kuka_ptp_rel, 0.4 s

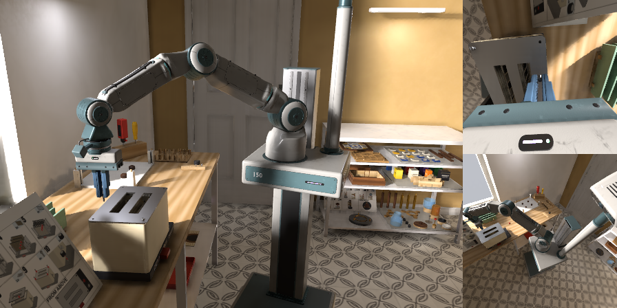R joints 45 56 22 63 -20 65 137, 602 -373 230, -1 0 -100, 32 -95 -1, 8. Torso joints 599. Base. Camera 1325 303 623, -89 -36 -29, -38 92 1

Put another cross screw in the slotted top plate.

PTP_REL {A1 -5.39, A2 7.71, A3 -0.22, A4 -14.76, A5 -0.42, A6 6.48, A7 0.70}
GRIP(0.0)
SET_torso({t1 -1.5})
